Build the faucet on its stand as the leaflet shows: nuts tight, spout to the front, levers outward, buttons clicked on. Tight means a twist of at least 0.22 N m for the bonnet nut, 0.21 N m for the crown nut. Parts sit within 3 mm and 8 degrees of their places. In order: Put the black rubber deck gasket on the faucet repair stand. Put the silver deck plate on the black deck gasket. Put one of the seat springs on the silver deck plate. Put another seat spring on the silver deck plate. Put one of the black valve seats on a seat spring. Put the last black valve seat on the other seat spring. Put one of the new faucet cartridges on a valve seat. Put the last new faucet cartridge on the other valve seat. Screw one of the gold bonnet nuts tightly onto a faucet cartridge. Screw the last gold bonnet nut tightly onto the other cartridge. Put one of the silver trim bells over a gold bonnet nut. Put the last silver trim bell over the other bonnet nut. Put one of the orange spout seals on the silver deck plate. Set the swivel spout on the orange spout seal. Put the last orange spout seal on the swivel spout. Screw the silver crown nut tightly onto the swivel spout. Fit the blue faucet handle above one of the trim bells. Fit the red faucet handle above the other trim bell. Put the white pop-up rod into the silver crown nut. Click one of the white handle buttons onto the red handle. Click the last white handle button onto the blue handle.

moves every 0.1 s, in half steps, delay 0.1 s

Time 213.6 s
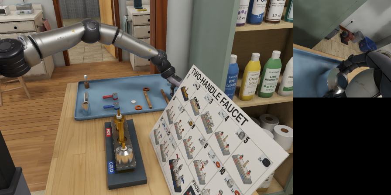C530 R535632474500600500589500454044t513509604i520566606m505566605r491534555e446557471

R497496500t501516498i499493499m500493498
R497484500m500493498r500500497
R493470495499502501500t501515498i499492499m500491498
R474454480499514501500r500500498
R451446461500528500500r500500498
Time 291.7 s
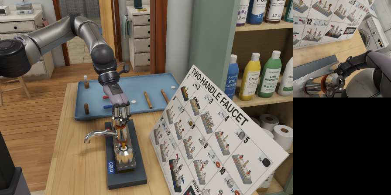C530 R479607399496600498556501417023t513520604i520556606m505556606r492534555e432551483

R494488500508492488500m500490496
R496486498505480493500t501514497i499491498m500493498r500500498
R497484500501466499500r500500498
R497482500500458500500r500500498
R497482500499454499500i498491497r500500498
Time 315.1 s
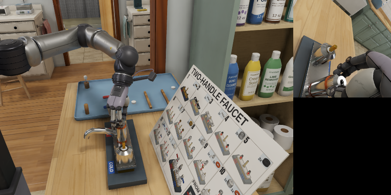C530 R480609399500600500466500406023t514520604i521554605m506558607r492536547e438563480

R494498503501496499500t500497499i500503499m501503499
R497498503501466499500t499494500i499507500m500506499r500499504e484498515
R499498501501432499500t499496500i499508500m499504499r500498505
R499498501500398500500i498505500r500498507
R499498501499380499500t499500500
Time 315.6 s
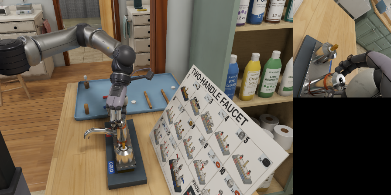C530 R479609399500600501484501401036t513515604i521563605m506564605r492534551e435561483

R497496500499378499500t500501500r500500503e474408502
R496496498497384497500i500499500r500500502
R496496496496416498500
R496496496494450500500
hold
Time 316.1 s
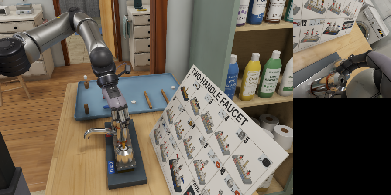C530 R479609399500600501555501416035t513515604i520563605m505564605r492534555e432546482

hold
hold
hold
R497500500t500503500i500497500m500496500
R497500500501500499500t500511500i500489500m500488500
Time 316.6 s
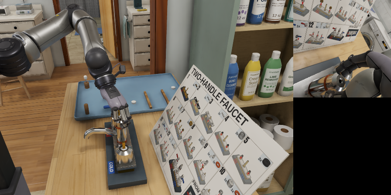C530 R479609399500600500558500418034t513516604i520562605m505563605r492534555e432546482

Rt500511500i500489500m500488500
Rt500506500i500495500m500497499
R497500500501502501500t501510497i499498499m500496497r500500499
Rt502522492i498493497m499490495r500500497
Rt503530487i498488495m499485493
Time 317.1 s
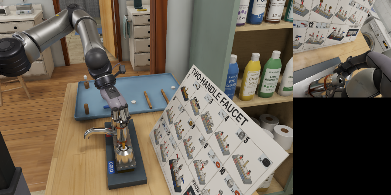C530 R479609399500600501557501418023t513522604i520557605m505558605r492534554e432546482

R497498500500504500500t503528488
R497498500499512499500t503529488i498484495m500483493r500500498
R499498499499524499500r500500498
R499498499500536500500r500500498
R497498500500546500500
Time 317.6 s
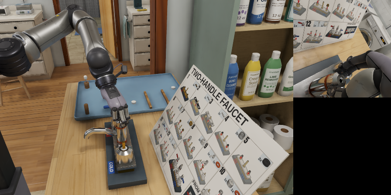C530 R479609399500600500549500413021t512522604i520556605m505557605r492534551e432547482

R496498498500548500500t504530487i498486495r500500498
R496498498500546500500
R494498497500534500500
Rt508530488r500501498
R493498498500510500500
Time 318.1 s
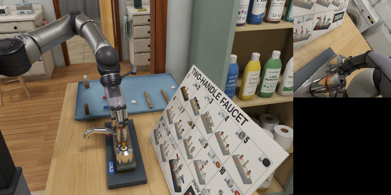C530 R480609400500600500526500403021t508523604i520555605m505558605r492534549e432552484

Rt511530488m499482493
hold
R493498498500502500500t511530487r500501499
hold
hold
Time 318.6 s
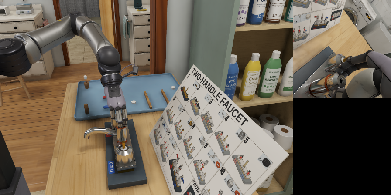C530 R479609399500600500524500403021t510523604i520555605m505557605r492535547e432553484

R496498498500514500500
R496498498500526500500
R496498498500538500500
R496498498500540500500t511531486i498486495r500501500
R496498498500532500500
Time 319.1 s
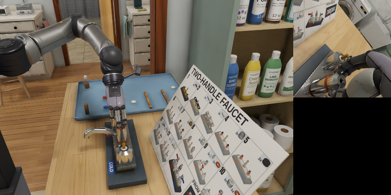C530 R479609399500600500509500400021t511522604i520555605m505557605r492536546e433556484

hold
hold
R499498499
hold
hold
Rt509524492i497489497m499487495
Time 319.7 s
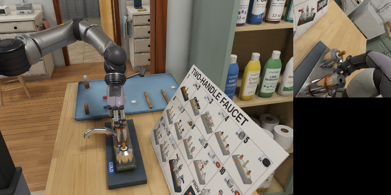C530 R479609399500600500502500400021t510522604i522555605m505557605r492537547e434558484

Rt503508498i499496499m500495498
Rt500499500i500501500m500501500
R497494500t500498500i500502500m501502500
R497472500t501498500i500504500m500503500
R497446506500500500500t501497500i500504500m500504500
R491432535499494501500t502493500i499507500m500506500r500499504e469500523
R485436573497490500500t502495500i499505500m500504500r500497505
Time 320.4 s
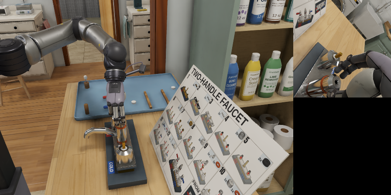C530 R479603400500600500501500400032t510517604i522560605m505562606r492536547e433557484

R478468612494484500500t502497500r500498506
R472502639492482500500t501500500i499501500r500499505
R469530653492480500500r500500504e361544561
R467544657492480500500e355554551
R466550658490478498500e355560534
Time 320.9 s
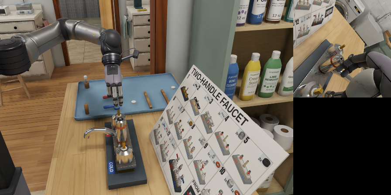C530 R475602425501600495513495401037t512514604i520564605m505564606r492534555e410563496

R466550658490478498500e362558520
R466552658490478498500e372552508
R467556654492480500500e388550499
R471572637493482498500
R476586614494484500500
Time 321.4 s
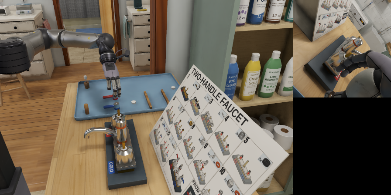C530 R469613454503599488526488404037t512515604i520564605m505564606r492534555e386573498

R482590576
R488582543
R493558520
R497532506
hold
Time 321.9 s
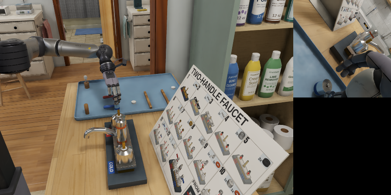C530 R467627464504599487531486406037t512515604i520564605m505564606r492534555e381580496

hold
hold
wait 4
Re499508499
hold
R499498499
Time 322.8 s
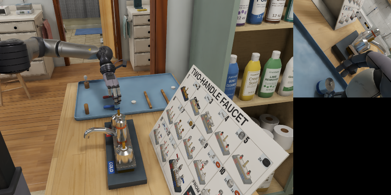C530 R467627464504599487531487406037t512515604i520564605m505564606r492534555e381581496

hold
hold
R499510499499498499500
R499524499
R499534499
R499536499
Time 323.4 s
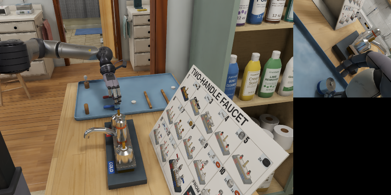C530 R467629464504599487531486406037t512515604i520564605m505564606r492534555e381582496

R499528499
hold
hold
hold
hold
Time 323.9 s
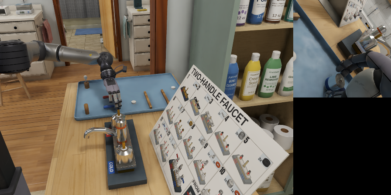C530 R467634464505599487532486406037t512515604i520564605m505564606r492534555e381584495

Rt500504500i500497500m500495499
Rt500505500i500496500
Ri500496500m500495500
Rt500504500i500496500m500496500
Rt500503500i500496500m500496500
Rt500503500i500496500m500495500
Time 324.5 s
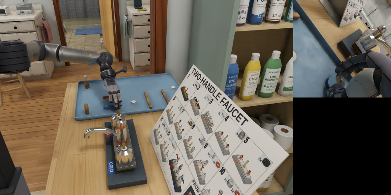C530 R467634464505599487532486406026t512520604i520559605m505558605r492534555e381584495

Rt500504500i500496500m500495500
Rt500504500i500496500m500496500
Rt500502500i500496500m501500500
Rt500499500i500496500m500501500
Rt501505499i499499500m500497499
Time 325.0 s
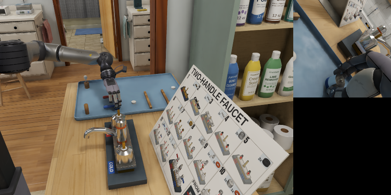C530 R467634464505599487532486406019t512522605i520554605m506555606r492534555e381584495

Rt501512497i499497499m499494498r500500498
R497496500t502514496i499496498m500493497
R497484500t501512497i499495498m500494498r500500497
R499466499t501512497i499494498m500494498
R499434499r500500498e497474506
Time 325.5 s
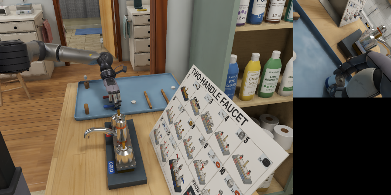C530 R467633464505599487532486406017t513524604i520554605m505553605r492534553e381583496

R500406494500498500500t501513497r500500498e500458508
R511382476500488500500t501514496i499493498m500493497r500500498e504448510
R525376450500474500500t501515495m500492497r500500498e515438511
R547394414500456500500t501516495i499492498r500500498e532432511
R562422387500440500500r500500498
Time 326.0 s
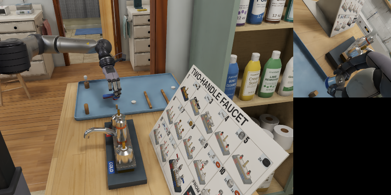C530 R469615461505599488539486409016t513524604i520553605m506553605r492534550e382573497

R571448373499432501500t501516495r500501498
R570462369497432500500e602368493
R560468373496434498500e616352473
R545474378496440498500e618374460
R534476380496444498500r499501499e622438462
